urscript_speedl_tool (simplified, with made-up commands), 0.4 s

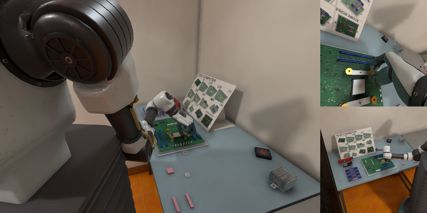R 110 453 652, 3 100 -1, 98 -3 -21, 18, tips 14 30 125, 24 63 125, 6 63 124, -10 42 56, -22 42 51. Base. Camera 510, -2 41 91, 100 6 0

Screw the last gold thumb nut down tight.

speedl(in_tool([-0.003, 0.002, -0.001, 0.00, 0.08, -1.98]), a=5)
rq_move(202)
set_thumb([-0.001, -0.004, 0.000])
set_index([0.000, 0.000, 0.000])
set_middle([0.003, 0.001, 0.003])
set_ring([0.001, -0.002, 0.014])
set_little([0.001, -0.008, 0.014])
set_base([0.000, 0.000, 0.000])
